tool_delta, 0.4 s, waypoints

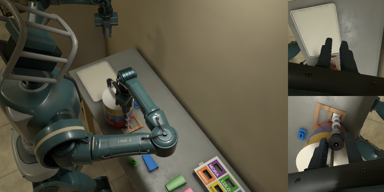R -31 1026 707, 0 100 0, -48 0 -88, 32. L -146 967 1113, 0 100 0, 99 0 14, 16. Base. Camera 1214, 3 80 60, 100 -4 0

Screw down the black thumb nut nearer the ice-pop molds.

R500500500500500490488 L499500500501500500500 B500500500
